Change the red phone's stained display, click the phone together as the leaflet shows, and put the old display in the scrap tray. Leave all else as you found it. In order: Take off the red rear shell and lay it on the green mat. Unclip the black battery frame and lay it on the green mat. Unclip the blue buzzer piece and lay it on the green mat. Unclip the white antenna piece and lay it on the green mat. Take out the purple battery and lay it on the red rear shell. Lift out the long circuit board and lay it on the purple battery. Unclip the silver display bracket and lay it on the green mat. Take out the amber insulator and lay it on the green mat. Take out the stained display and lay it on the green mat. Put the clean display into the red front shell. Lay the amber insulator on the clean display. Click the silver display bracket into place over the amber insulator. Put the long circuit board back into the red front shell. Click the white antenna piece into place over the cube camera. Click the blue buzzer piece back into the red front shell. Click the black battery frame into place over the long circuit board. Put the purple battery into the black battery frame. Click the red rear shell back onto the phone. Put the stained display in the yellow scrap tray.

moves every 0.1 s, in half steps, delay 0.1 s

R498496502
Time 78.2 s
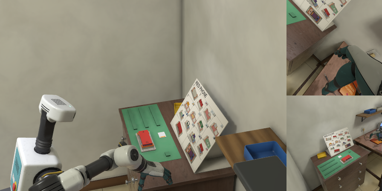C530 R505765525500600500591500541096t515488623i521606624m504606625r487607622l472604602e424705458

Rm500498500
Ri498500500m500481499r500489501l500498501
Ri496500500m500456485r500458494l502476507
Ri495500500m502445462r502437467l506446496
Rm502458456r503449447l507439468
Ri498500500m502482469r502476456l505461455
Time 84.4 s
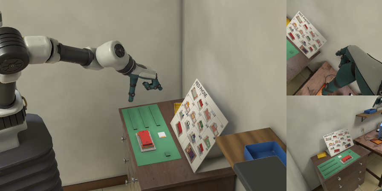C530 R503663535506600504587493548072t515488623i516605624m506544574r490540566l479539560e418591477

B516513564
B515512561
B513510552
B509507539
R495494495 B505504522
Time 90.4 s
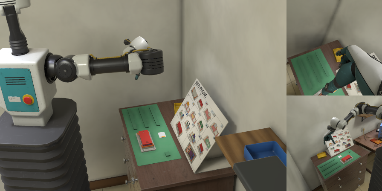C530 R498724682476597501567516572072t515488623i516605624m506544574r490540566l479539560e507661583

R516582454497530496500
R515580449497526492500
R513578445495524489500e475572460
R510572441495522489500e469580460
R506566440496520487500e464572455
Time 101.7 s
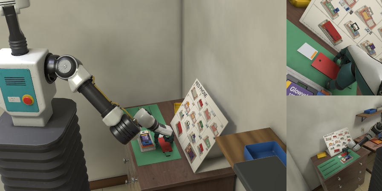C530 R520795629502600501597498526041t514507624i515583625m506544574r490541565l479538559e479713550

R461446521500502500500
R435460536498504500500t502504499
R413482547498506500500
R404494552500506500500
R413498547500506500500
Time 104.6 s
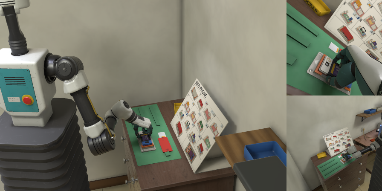C530 R494792643502600501598498521028t515517624i515576625m506544573r490540565l479539558e452735559

Rt504542485i506459484m500500497r500500497l501501498
Rm500500497l501501498
Rm500500497r500500497l501501498
Rm500500497r500500497l500500498
R500494502
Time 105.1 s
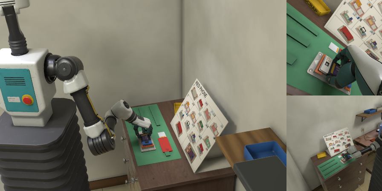C530 R494791643502600501598498521027t515518624i515576625m506544568r490540560l479540555e452735559

R500488502m500500497r500501497l500500498
R498482502
R498476502
R498476500m500501498r499501499l500501499
R498476502
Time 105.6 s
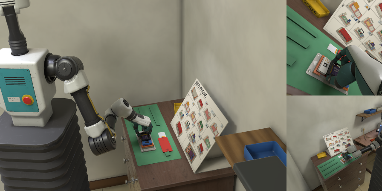C530 R494789643502600501598498521027t515518624i515576625m506544564r490541557l479540552e453734558

R498484502
Rr500502499l500501499
hold
hold
R502498514t503535489i505464488
R506496529t502530492i504469491
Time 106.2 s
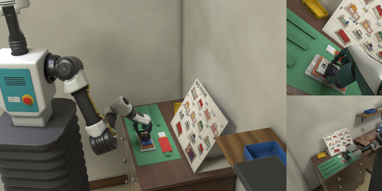C530 R494786643502600501598498521028t515518624i516576625m506545563r490543556l478542551e454733557

R511496554t502527493i499472492
R514498575t507524495i492474493
R518498593t508522495i498476494
R521498602t506522495i502478495
R521496604t502521496i503480496
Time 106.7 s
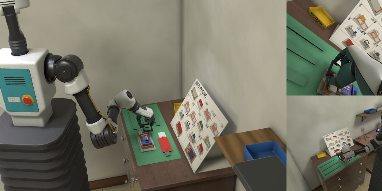C530 R498786658502600501598498521029t516517625i514576625m506545563r490543556l478542551e452739574

R521496602t500520496
R523496602t499520496i503480496
R523496600t499519496i503481496
R523496602t499519496
R520502595
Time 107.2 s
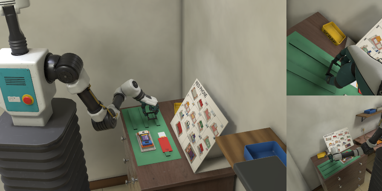C530 R505786688502600500598498521029t517517624i515576625m506545563r490543556l478542551e450738604

R513522570
R507542539
R502544514
R500528500
R499514496t499518497
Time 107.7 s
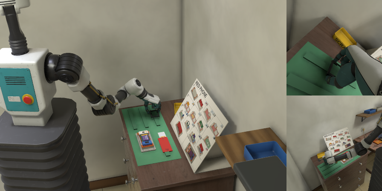C530 R507794702502600500598498521029t517517624i515576625m506545563r490543556l478542551e448731624

Rt499514498i501486498
R498498498500502500500t500505500i500495500
R498500498t501499500i500501500
R498500498500500500500t501497500i501503500
Rt501495500i501504500
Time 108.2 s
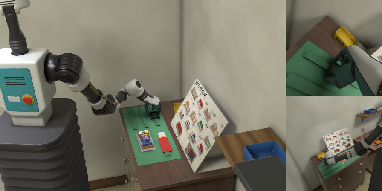C530 R507795702502600500598498520031t516516624i514578626m506545563r490543556l478542551e448731625

Rt500493500i500506500m500499505r500498504l500498503
Rt500492500m500499506r500499503l500499503
Rt499492500i500502500m500500506r500498507l501498505
Rt499493500m500500506r500500504l501499502
Rm500500505r500500504l501498504
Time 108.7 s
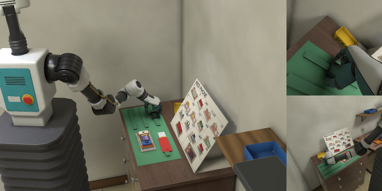C530 R508795702502600501598498521039t516510624i515584626m506544569r490541561l478540555e448731625

Rt499496500m500499504r500500502
Rr500500502
Rr500500502l500500502
R496496497t499498500r500500502
R495488495r500499501
R497474494t499500500r500499501
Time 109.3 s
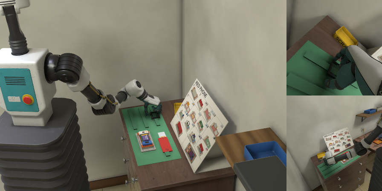C530 R507795702501600500598499520041t515507624i515584626m506543574r490541566l479539559e448731625

R496454481t500503500
R493442463
R489460432
R484482405
R484496393
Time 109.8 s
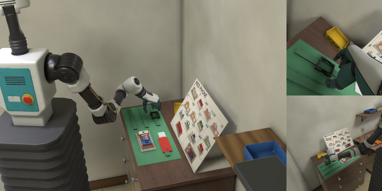C530 R506786691502600501598498520039t515510624i515584626m506543574r490540566l479539559e450735613

R482496391
R484496393
R482498393
R482498395
R482498393
